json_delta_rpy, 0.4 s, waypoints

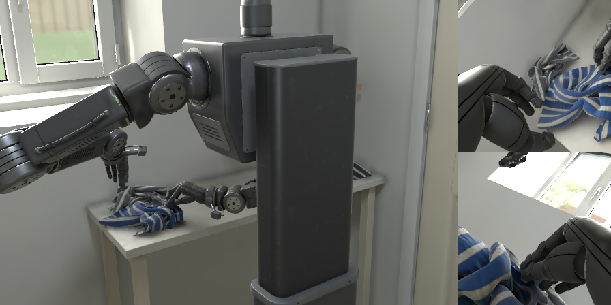R 466 35 857, 58 58 -57, 41 41 82, 0, tips 13 37 105, 19 43 106, 3 44 106, -11 38 102, -23 39 91. L 421 187 972, 13 -6 -99, -90 41 -14, 30, tips 12 -18 105, 18 -61 105, 3 -60 106, -11 -61 102, -23 -63 92. Base. Camera -795 597 1420, 82 -50 -29, -53 -85 -3

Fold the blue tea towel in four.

{"right": {"position": {"x": 0.4, "y": -6.2, "z": 30.3}, "thumb": {"thumb_x": 2.5, "thumb_y": 26.8, "thumb_z": -11.4}, "index": {"index_x": -2.6, "index_y": -13.6, "index_z": -5.8}, "middle": {"middle_x": 0.5, "middle_y": -7.3, "middle_z": -3.8}, "ring": {"ring_x": 0.0, "ring_y": -0.1, "ring_z": 0.0}, "little": {"little_x": 0.0, "little_y": -0.1, "little_z": 0.0}}, "left": {"position": {"x": 0.0, "y": -0.1, "z": 0.0}, "thumb": {"thumb_x": 0.2, "thumb_y": 0.4, "thumb_z": 0.0}, "index": {"index_x": 0.0, "index_y": 0.6, "index_z": 0.0}, "middle": {"middle_x": 0.0, "middle_y": -0.1, "middle_z": 0.0}, "ring": {"ring_x": 0.0, "ring_y": -0.1, "ring_z": 0.0}, "little": {"little_x": 0.1, "little_y": -0.2, "little_z": 0.0}}}
